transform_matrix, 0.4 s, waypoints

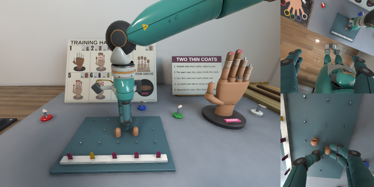R 493 -93 30, 1 1 -100, 99 -16 0, 11, tips 0 -15 146, 12 14 147, -12 12 147. L 353 113 405, 0 0 -100, 0 -100 0, 126, tips 0 75 145, 12 -74 147, -12 -74 147. Base. Head -20 24. Camera 194 -31 261, 86 -31 -41, -34 -94 0
right matrix: 0.160 0.987 0.006 0.493 0.987 -0.160 0.005 -0.093 0.006 0.005 -1.000 0.030; gripper: 0.011; thumb: 0.000 -0.015 0.146; index: 0.012 0.014 0.147; middle: -0.012 0.012 0.147
left matrix: 1.000 0.000 0.002 0.353 0.000 -1.000 0.001 0.113 0.002 -0.001 -1.000 0.405; gripper: 0.126; thumb: 0.000 0.075 0.145; index: 0.012 -0.074 0.147; middle: -0.012 -0.074 0.147
base: 0.000 0.000 0.000
head: -0.347 0.418

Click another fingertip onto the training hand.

right matrix: 0.186 0.983 0.005 0.492 0.983 -0.186 0.005 -0.096 0.006 0.004 -1.000 0.040; gripper: 0.000; thumb: 0.000 0.010 0.134; index: 0.012 -0.005 0.139; middle: -0.012 -0.002 0.139
head: -0.349 0.418
